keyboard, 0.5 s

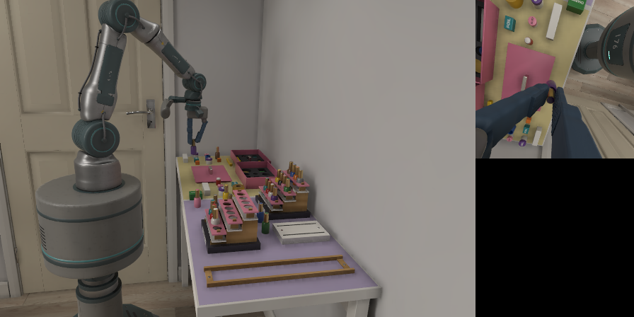R -183 353 1474, -4 100 1, -98 -4 -20, 12. Base. Camera 1305, 1 28 96, 100 -3 0

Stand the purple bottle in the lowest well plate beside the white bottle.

> d29 s115 x12
